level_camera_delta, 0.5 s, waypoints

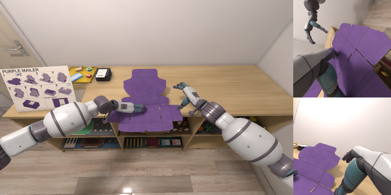R 202 578 521, -40 79 47, -7 -54 84, 119, tips 21 -17 151, 30 129 154, 6 129 155. L -124 708 520, 2 82 57, -100 3 -1, 119, tips 21 45 130, 30 -160 130, 6 -160 132. Base. Head 0 48. Camera 708, 0 74 67, 100 0 0

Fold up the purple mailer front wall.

R425543371550458450500t500506502i500499501m500499500 L497522499500500504500t509494503i509522512m500500500
